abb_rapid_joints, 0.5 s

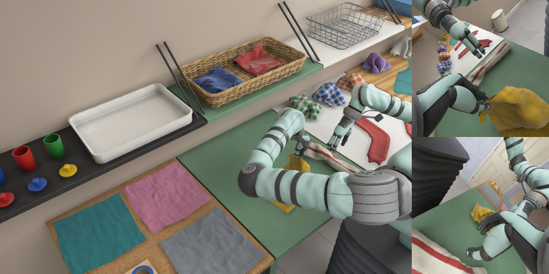R joints 32 44 -24 117 109 -100 -8, 392 -141 132, 0 0 -100, 1 100 0, 40, tips 12 13 104, 18 66 105, 3 66 105. L joints 67 34 -61 96 97 -79 8, 454 -3 122, -2 16 -99, -11 98 16, 0, tips 12 -30 106, 19 -40 105, 3 -39 106. Torso joints 237. Base. Camera -146 796 1028, 64 -42 -65, -58 -81 -4
T_ROB_R: MoveAbsJ [31.6,44.1,-23.8,117.4,108.7,-99.6,-7.7], vmax, fine, tool0;
T_ROB_R: g_MoveTo 39.8;
T_ROB_R: Set_thumb [12.4,13.4,104.4];
T_ROB_R: Set_index [18.1,65.8,104.9];
T_ROB_R: Set_middle [3.3,65.9,105.3];
T_ROB_L: MoveAbsJ [67.2,33.7,-61.0,95.8,96.7,-79.3,8.1], vmax, fine, tool0;
T_ROB_L: g_MoveTo 0.0;
T_ROB_L: Set_thumb [12.3,-30.5,105.7];
T_ROB_L: Set_index [18.7,-40.4,105.0];
T_ROB_L: Set_middle [2.6,-38.9,105.8];
Set_torso [236.7];
Set_base [0.0,0.0,0.0];

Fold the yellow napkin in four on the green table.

T_ROB_R: MoveAbsJ [31.5,44.2,-23.7,117.3,108.8,-99.6,-7.9], vmax, fine, tool0;
T_ROB_R: g_MoveTo 39.9;
T_ROB_R: Set_thumb [12.6,13.7,104.4];
T_ROB_R: Set_index [18.1,65.4,104.8];
T_ROB_R: Set_middle [3.3,65.5,105.2];
T_ROB_L: MoveAbsJ [67.2,33.3,-61.1,95.6,96.4,-79.2,8.2], vmax, fine, tool0;
T_ROB_L: Set_thumb [14.0,-50.4,98.1];
T_ROB_L: Set_index [16.0,-28.2,99.2];
T_ROB_L: Set_middle [3.9,-33.1,102.6];
Set_base [0.1,0.0,0.0];
